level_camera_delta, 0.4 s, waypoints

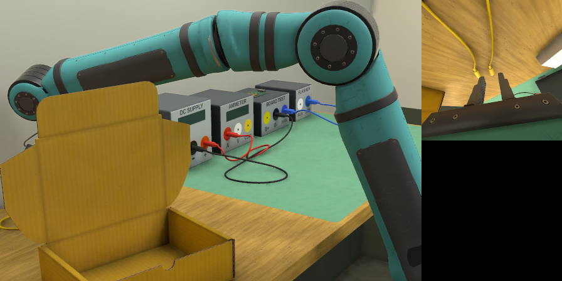R -214 440 1207, 49 86 12, -24 0 97, 28. Base. Camera 1340, -1 28 96, 100 2 0

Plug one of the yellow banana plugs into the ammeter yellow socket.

R518536504500501500500 B500500500
